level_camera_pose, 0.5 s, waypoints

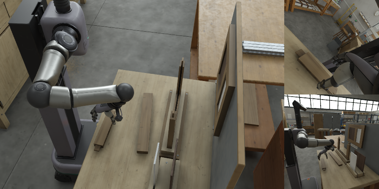R -163 994 754, 2 100 -3, -97 3 23, 70, tips 13 -2 105, 18 80 105, 3 81 106, -10 81 102. Base. Camera 1969, 0 74 67, 100 1 0
R459748438502600497403503523070t500500500i500500500m500500500r500500500 B500500500

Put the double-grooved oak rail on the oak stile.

R459751439500600500403500525069t500501500i500498500m500498500r500498500
